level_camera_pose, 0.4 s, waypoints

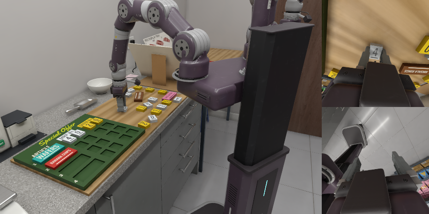R 608 270 1215, 0 100 0, 85 0 53, 94. L -207 550 1122, 1 100 1, 13 -1 99, 33. Base. Camera 1493, -1 44 90, 100 2 0
R652567554500600500585500553094 L448638530501600501513499599033 B500500500

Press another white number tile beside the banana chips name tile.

L448632530501600501513499599001
